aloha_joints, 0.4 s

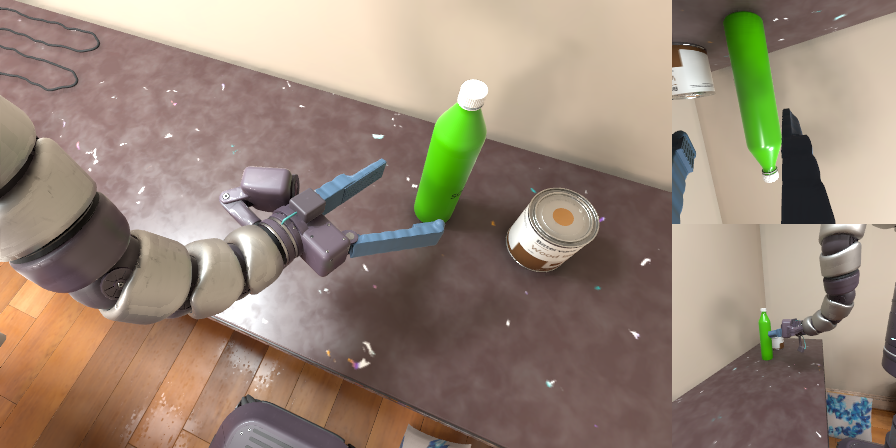R joints -4 27 -24 31 66 -25 27, 647 -53 189, 89 -38 -26, 39 92 0, 116. Torso joints 329. Camera 314 -151 716, 39 21 -90, 39 -92 -5
[-0.070, 0.463, -0.423, 0.534, 1.158, -0.443, 0.476, 1.00, 0.329]

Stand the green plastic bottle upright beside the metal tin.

done
